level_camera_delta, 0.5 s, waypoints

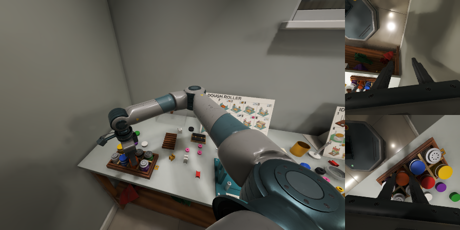R -200 529 342, 0 100 0, -51 0 86, 40. L -552 341 -17, -3 96 26, -99 0 -10, 58. Base. Head -36 36. Camera 609, 0 59 81, 100 0 0

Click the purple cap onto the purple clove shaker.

R500478502500500500514 L500500500 B500500500 E501500
